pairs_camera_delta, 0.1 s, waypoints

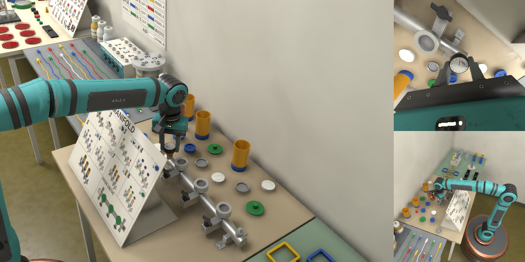R -92 54 1249, -6 79 61, -99 -14 9, 41. Base. Camera 901, 5 -79 -61

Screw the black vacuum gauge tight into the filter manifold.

position x=-2 y=+1 z=-2 rotation rx=-3.6 ry=+45.4 rz=+34.8 grip=-3 | base forward=+0 left=+0 turn_left=+0.0
